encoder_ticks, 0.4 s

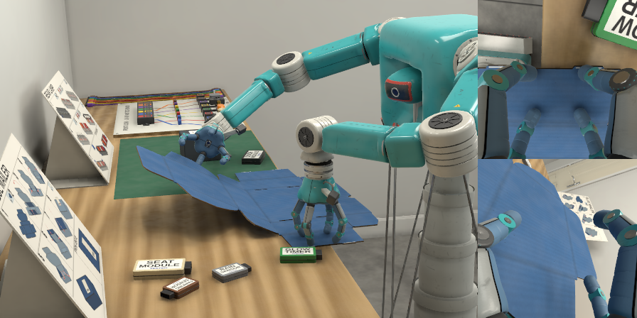R joints 68 38 -86 57 22 46 119, 613 -65 917, 26 96 -5, 87 -21 45, 96, tips 0 -55 123, 54 0 123, 0 54 123, -54 0 123. L joints 45 63 -53 114 -109 88 107, 402 303 817, 1 0 -100, 63 78 1, 60, tips 0 37 123, 36 0 123, 0 -37 123, -36 0 123. Torso joints 417. Base. Camera 713 1724 1372, -10 -96 -26, -99 12 -4
2825,2477,1064,2701,2298,2567,3399,96,0,-55,123,54,0,123,0,54,123,-54,0,123,2565,2770,1448,3347,813,3045,3265,60,0,37,123,36,0,123,0,-37,123,-36,0,123,417,0,0,2048

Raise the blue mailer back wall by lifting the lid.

2849,2478,1061,2699,2247,2622,3342,96,0,-55,123,55,0,123,0,55,123,-54,0,123,2560,2755,1438,3322,808,3041,3253,60,0,37,123,37,0,123,0,-37,123,-37,0,123,417,0,0,2048
